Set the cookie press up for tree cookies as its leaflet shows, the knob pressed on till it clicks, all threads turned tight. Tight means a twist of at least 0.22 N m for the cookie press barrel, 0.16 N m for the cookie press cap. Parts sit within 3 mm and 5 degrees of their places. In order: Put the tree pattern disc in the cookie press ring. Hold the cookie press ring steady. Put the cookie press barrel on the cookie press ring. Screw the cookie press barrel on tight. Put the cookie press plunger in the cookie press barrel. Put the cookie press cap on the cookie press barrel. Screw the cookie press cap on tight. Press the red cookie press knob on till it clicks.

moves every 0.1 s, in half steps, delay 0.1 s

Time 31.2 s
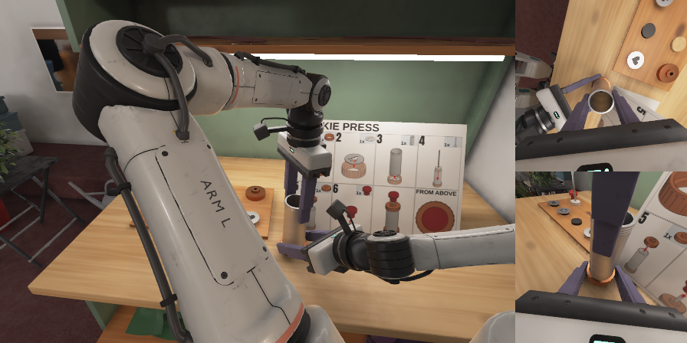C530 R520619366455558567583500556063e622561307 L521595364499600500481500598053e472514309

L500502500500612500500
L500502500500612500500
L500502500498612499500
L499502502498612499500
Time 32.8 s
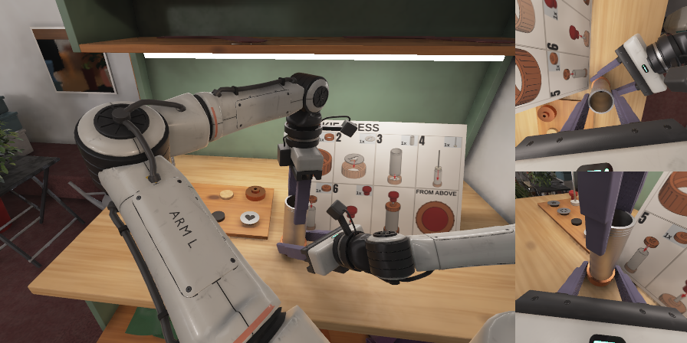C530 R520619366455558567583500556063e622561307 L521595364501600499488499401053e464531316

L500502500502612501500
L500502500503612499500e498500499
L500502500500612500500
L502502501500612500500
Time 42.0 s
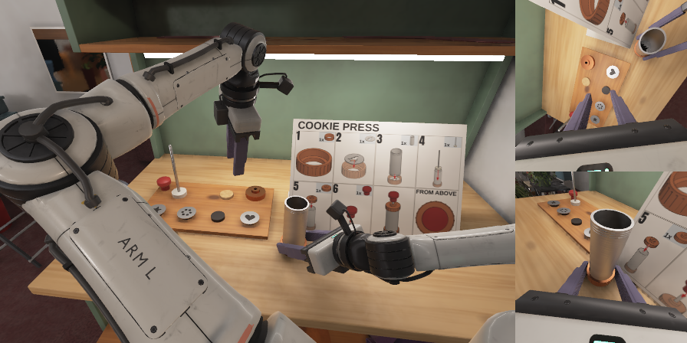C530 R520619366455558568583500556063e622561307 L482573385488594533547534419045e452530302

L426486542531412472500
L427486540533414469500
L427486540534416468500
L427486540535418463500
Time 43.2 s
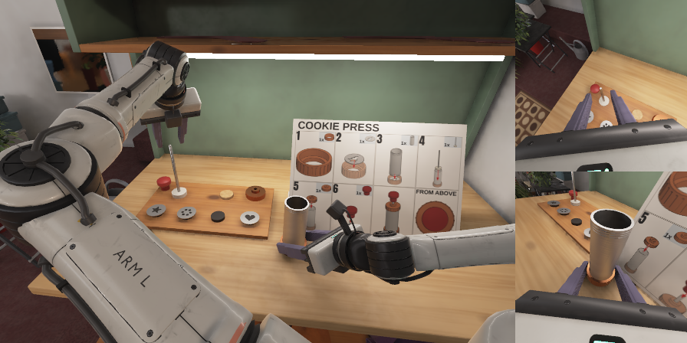C530 R520619366455558568583500556063e622561307 L441571411473580554589500546045e449536302

hold
hold
hold
L493520514
L487540527
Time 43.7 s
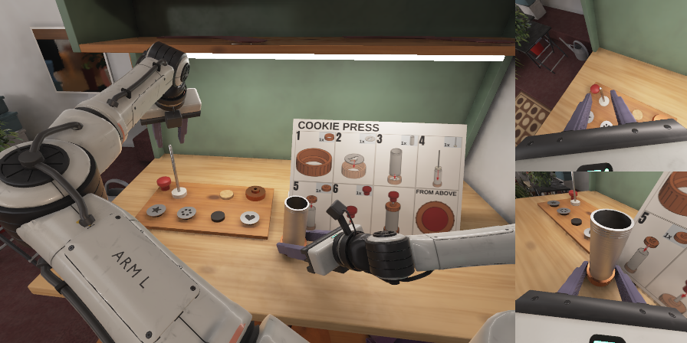C530 R520619366455558568583500556063e622561307 L441571411473579554589500545045e450536303

L486546532
L487540527
L490530522
L493520514
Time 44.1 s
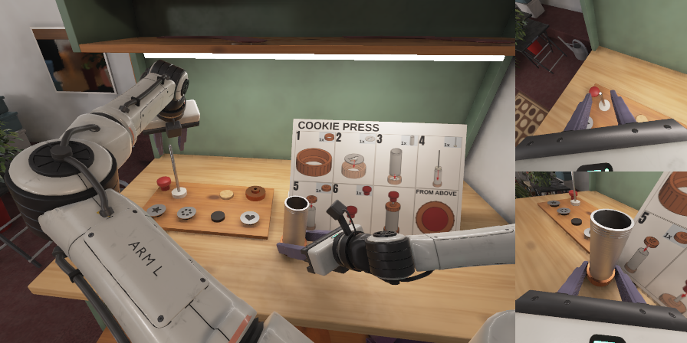C530 R520619366455558568583500556063e622561307 L438581417472580554589500545045e452538307

L497510508
L499502502
hold
L500500500500500500460
L500500500500500500460
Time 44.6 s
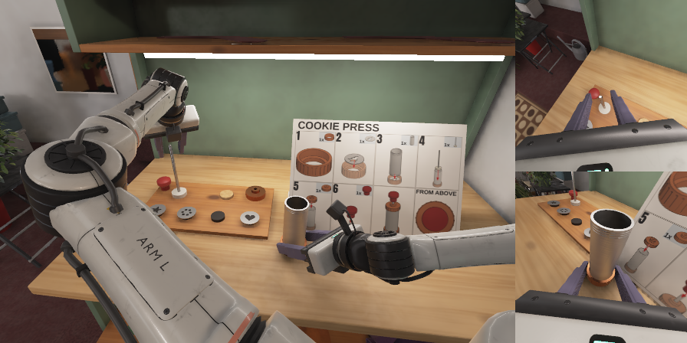C530 R520619366455558568583500556063e622561307 L437583419473580554589500545045e452538308

L500500500500500500460
hold
L500500500500500500467
hold
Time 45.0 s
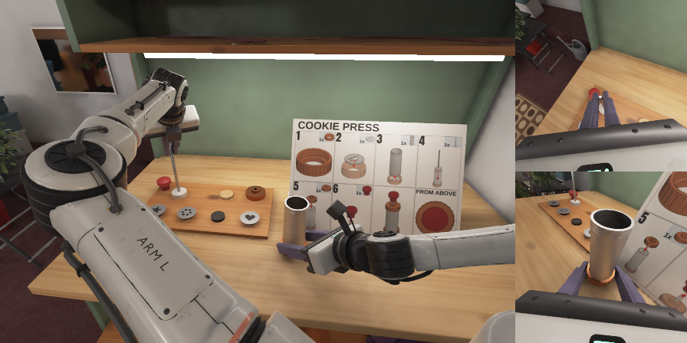C530 R520619366455558568583500556063e622561307 L437583419473580554589500545008e452538308

L500496500
L500480500
L500462500
L501454498
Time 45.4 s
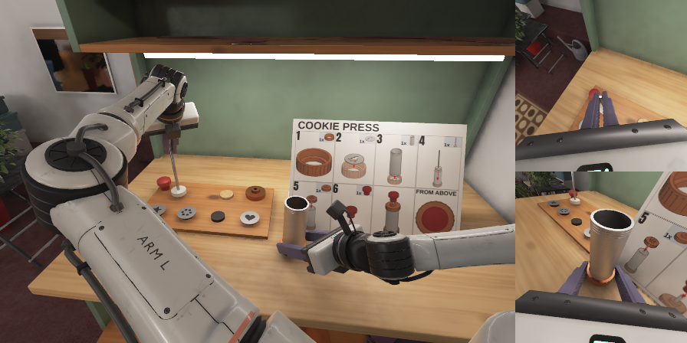C530 R520619366455558568583500556063e622561307 L437579419473580554589500545008e453537308

L500458500
L500474500
hold
hold
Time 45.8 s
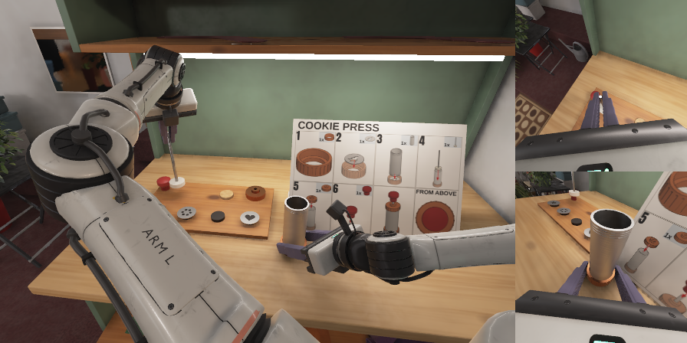C530 R520619366455558568583500556063e622561307 L437573419473580554589500545008e455534309

hold
L495492458500510500500
L493484418500520500500
L509482412501524498500
L530480426498524499500
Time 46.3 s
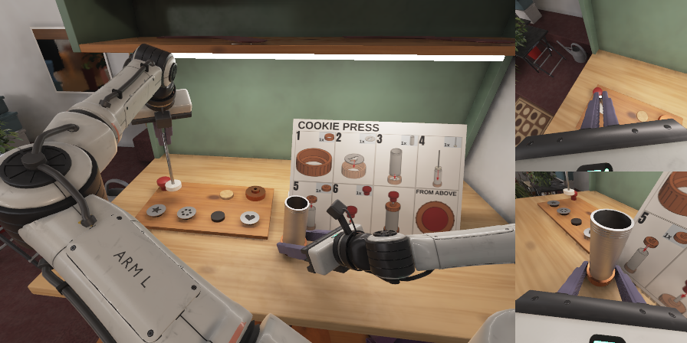C530 R520619366455558568583500556063e622561307 L436570407478579557593500536008e443542296

L555474443497522501500
L576468455498522499500
L589466461498524499500
L594464465498524499500e502494501
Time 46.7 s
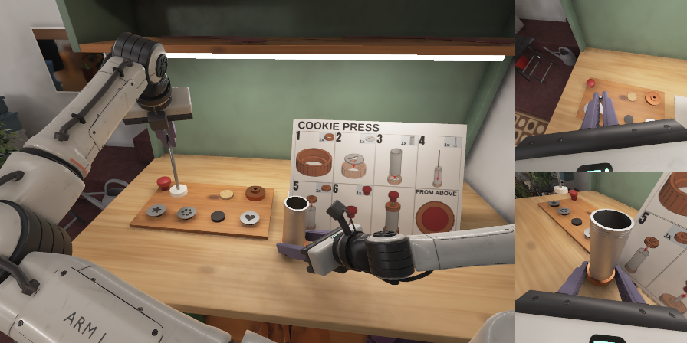C530 R520619366455558568583500556063e622561307 L450564396488579560598500520008e440546291

L597464467498524499500
L597466467498524499500
L596464466500524500500
L594464465500524500500
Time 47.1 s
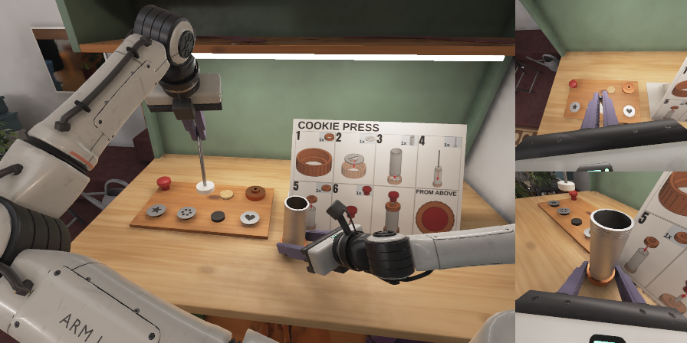C530 R520619366455558568583500556063e622561307 L471556388499579561600500502008e441542292

L593464466500524500500
L593464466498524499500
L596464466498524499500
L594466465500524500500
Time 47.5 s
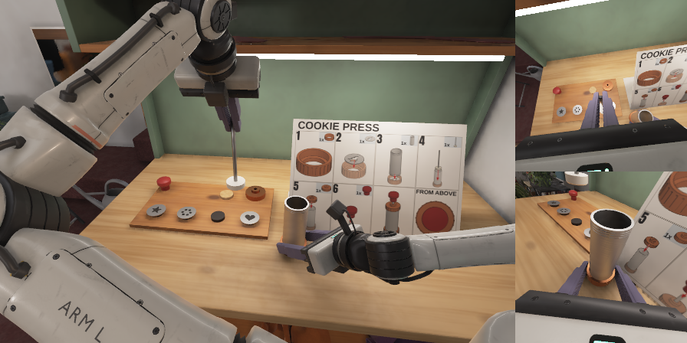C530 R520619366455558568583500556063e622561307 L492548381510580560599500484008e445533292

L592472461501524498500e517472507
L590480457501524498500e514480507
L585494453500524500500
L577506453500522500500
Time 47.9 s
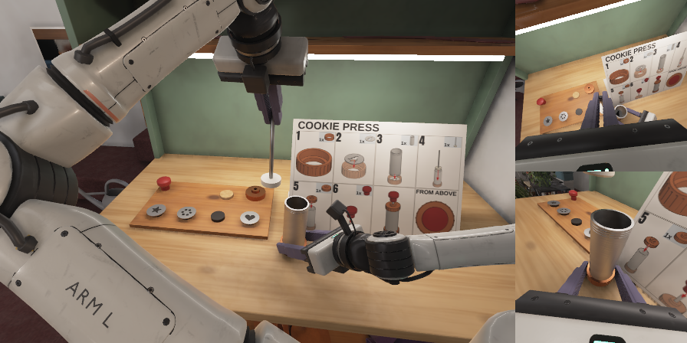C530 R520619366455558568583500556063e622561307 L513543372520579558594501466008e449527293

L551520467499514497500
L522528486
L505520496
hold
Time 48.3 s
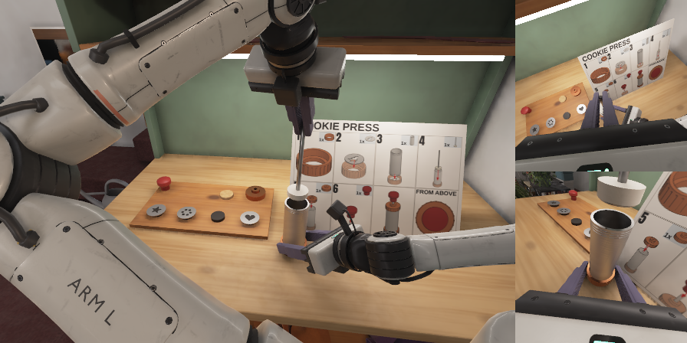C530 R520619366455558568583500556063e622561307 L522547366525579555591500459008e448528293

hold
hold
L500510500499500502500
L498520499
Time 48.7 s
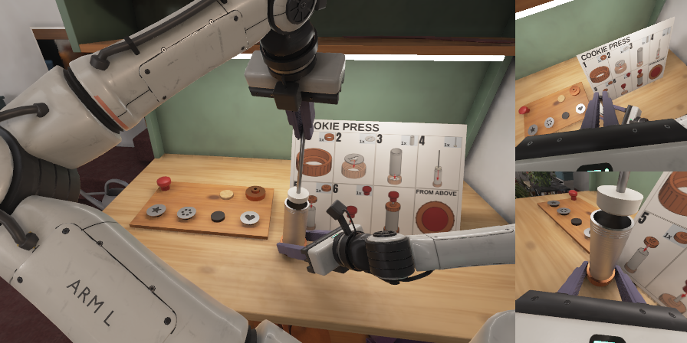C530 R520619366455558568583500556063e622561307 L522548366525580555591500459008e448528293

L498524499
L500528500
L500550500
L500574500
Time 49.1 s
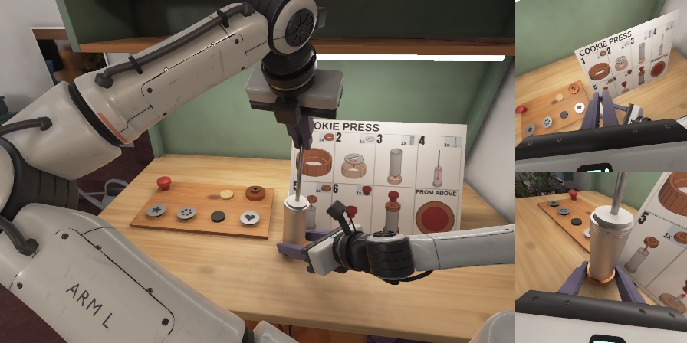C530 R520619366455558568583500556063e622561307 L522556366525580555591500459008e446532293

L500584500
L500584500
L500580500e485548504
L500574500
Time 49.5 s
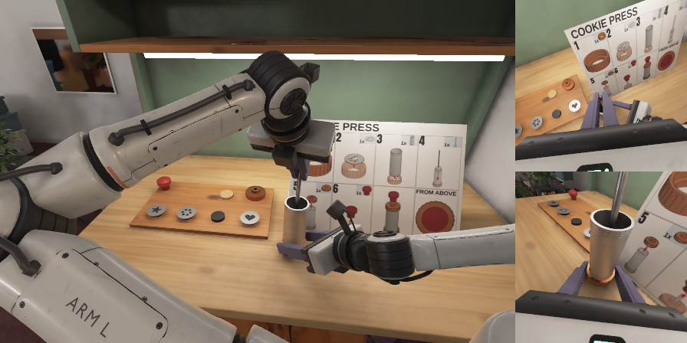C530 R520619366455558568583500556063e622561307 L522575366525580555591500459008e442542294

L501554498
L499532497
L498514499
L500504500
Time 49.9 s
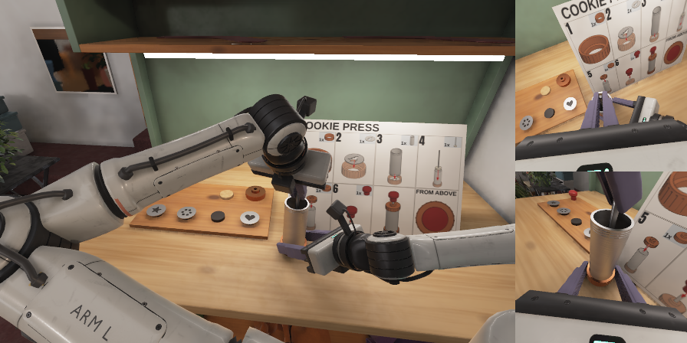C530 R520619366455558568583500556063e622561307 L522583366525580555591500459008e441546293

hold
hold
L500502500500502500520
hold
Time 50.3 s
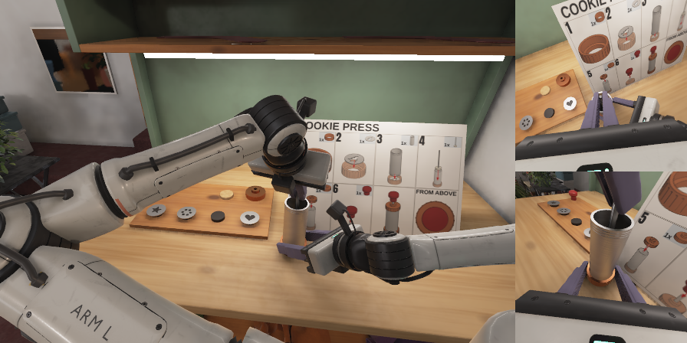C530 R520619366455558568583500556063e622561307 L522583366525580555591500458008e441546294

hold
hold
hold
hold
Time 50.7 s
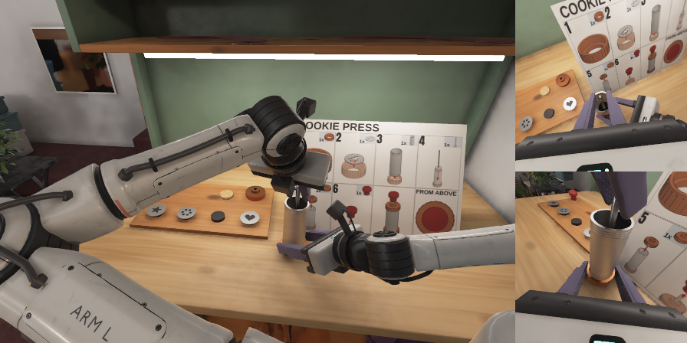C530 R520619366455558568583500556063e622561307 L522584366525580555591500458028e441547293

L500492500
L500454500
L495416504
L475422515496500502500
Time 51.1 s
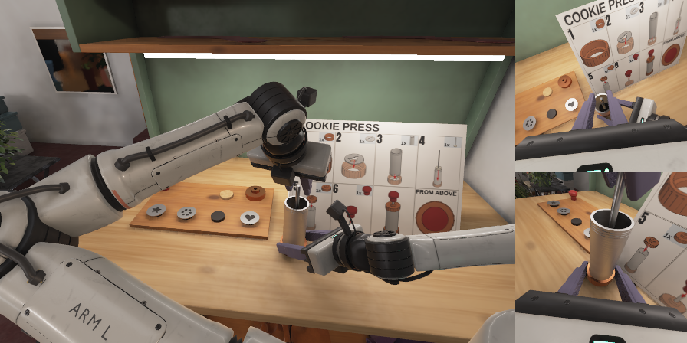C530 R520619366455558568583500556063e622561307 L522574366525580555591500458028e442542293

L451452530492502504540
L436486544491504506540
L434512554490504508540
L446538562487504508540
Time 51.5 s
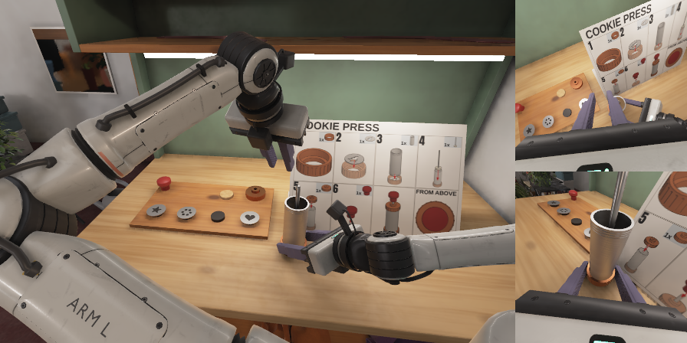C530 R520619366455558568583500556063e622561307 L509569375524584548590500455038e443540294

L462558566487504508540
L473570569490504508522e524490536
L477574569490504508500e530492545
L479576570488504507500
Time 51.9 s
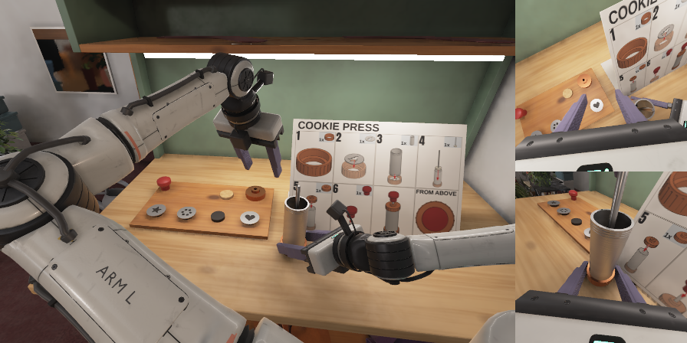C530 R520619366455558568583500556063e622561307 L502583390521590538588500452082e449537302

L482576570488504507500
L485572569491502506500
L489566570494502506500
L496556574
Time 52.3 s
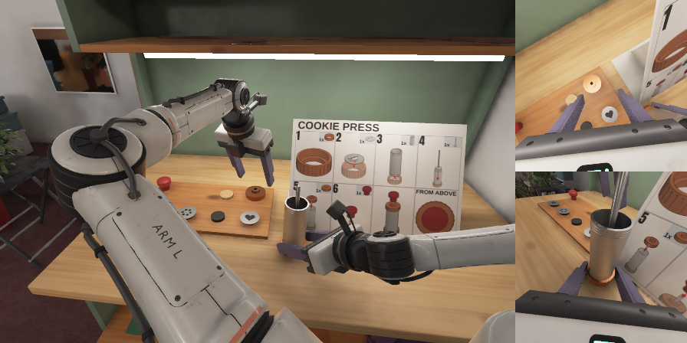C530 R520619366455558568583500556063e622561307 L498599405518594529586500450082e460536315

L503546570
L504528544
hold
hold
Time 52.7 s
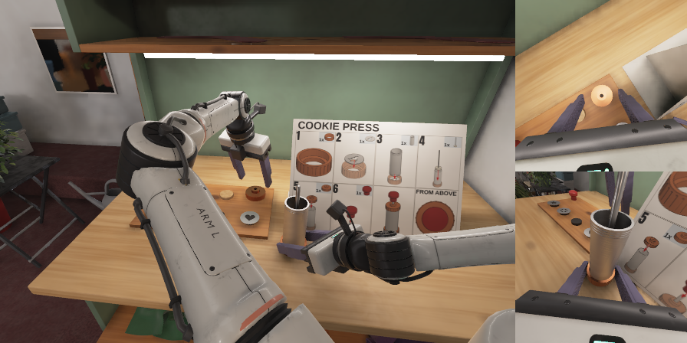C530 R520619366455558568583500556063e622561307 L498606415517594529586500449082e467539323

hold
L502534504e506504506
L504562508e514506512
L504560508
